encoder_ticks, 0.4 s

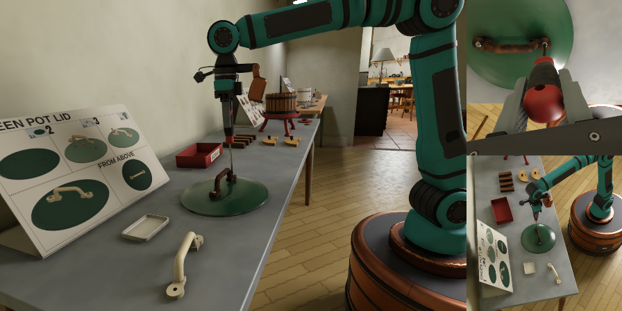R joints 15 10 90 0 80 -170, 729 -183 204, 0 0 -100, -43 -90 0, 31. Camera 924 527 319, -27 -92 -28, -96 29 -5
2223,2158,3076,2050,2958,111,31

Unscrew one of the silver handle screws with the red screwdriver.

2224,2158,3067,2051,2968,299,22
